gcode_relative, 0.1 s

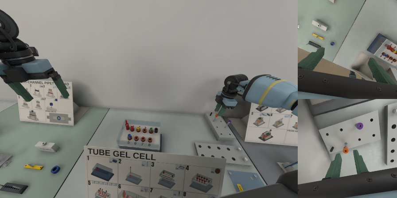R 523 -517 969, -1 0 -100, -96 28 1, 30. L 504 298 1201, 0 0 -100, 0 -100 0, 110. Base. Camera 155 -15 1406, 79 -13 -60, -17 -99 0

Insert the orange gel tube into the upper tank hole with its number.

G4 P0
